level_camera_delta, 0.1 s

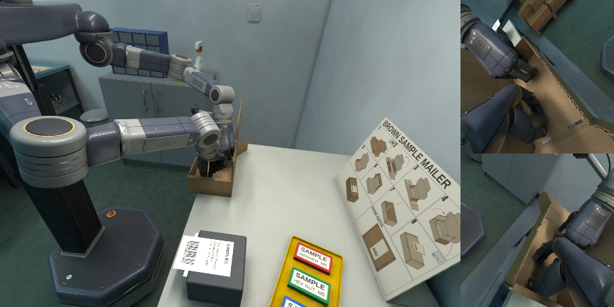R -53 495 570, -3 98 -19, 16 19 97, 34, tips 14 24 124, 24 73 126, 6 73 125, -10 40 66, -21 39 59. L 2 502 698, 17 96 22, 6 -23 97, 26, tips 15 -21 125, 23 -56 122, 6 -69 122, -10 -40 66, -22 -39 60. Base. Camera 1319, 3 56 83, 100 -6 0

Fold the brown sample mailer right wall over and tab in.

R501502498501500500505t501496501m500500500r500500500l500500500 L502521512505500500509t500500499i501487503m500495504r500500500l500500500 B500500500
